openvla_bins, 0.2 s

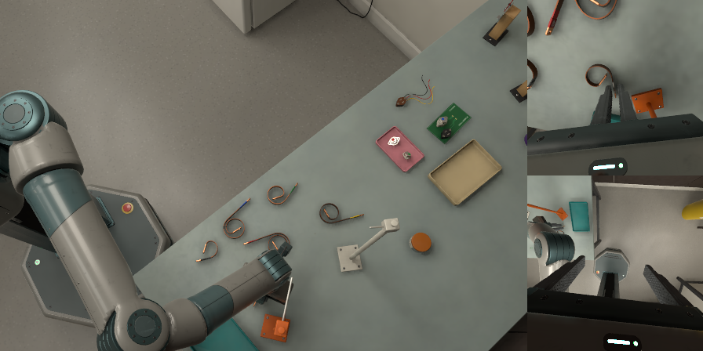R -376 344 604, 0 31 95, -84 52 -18, 128. L -14 327 1238, -12 47 88, 92 39 -8, 14. Camera 1303, 0 -32 -95

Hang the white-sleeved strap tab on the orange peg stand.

128 128 128 128 128 128 255 128 129 131 128 128 128 28
